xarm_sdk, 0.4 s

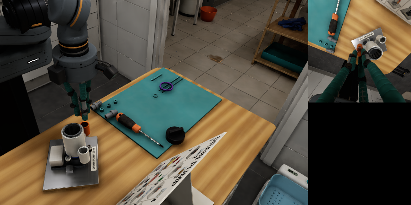R 412 102 164, -1 0 -100, 94 -33 -1, 16. Base. Camera 880 -180 672, -47 60 -65, 74 67 8
arm.set_servo_cartesian([411.7, 102.2, 164.4, -179.6, 0.0, 70.7])
arm.set_gripper_position(109)
base.move(0.0, 0.0, 0.0)

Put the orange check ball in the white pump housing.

arm.set_servo_cartesian([412.1, 101.5, 141.0, -180.0, -0.1, 70.6])
arm.set_gripper_position(78)
